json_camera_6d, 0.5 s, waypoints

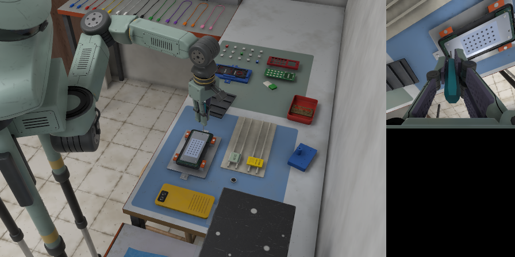R 34 -37 1221, 1 73 69, -72 48 -50, 12. Base. Camera 926, -1 -73 -69
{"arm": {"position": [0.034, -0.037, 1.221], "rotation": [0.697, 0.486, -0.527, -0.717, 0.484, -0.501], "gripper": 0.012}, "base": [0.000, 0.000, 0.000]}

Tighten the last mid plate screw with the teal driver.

{"arm": {"position": [0.022, -0.040, 1.224], "rotation": [0.971, -0.172, 0.164, 0.238, 0.665, -0.708], "gripper": 0.000}, "base": [0.000, 0.000, 0.000]}
